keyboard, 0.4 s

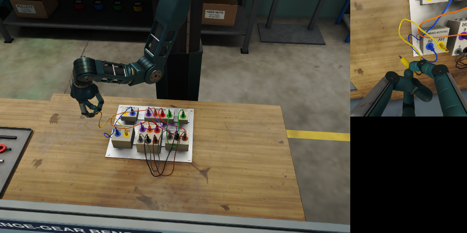R -325 834 707, 8 99 -11, 76 -13 -64, 16, tips 0 29 105, 9 5 150, -9 5 150. Base. Camera 1866, 0 77 63, 100 0 0

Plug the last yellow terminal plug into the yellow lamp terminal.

> d48 f9 w75 k19 e4 l7 x15
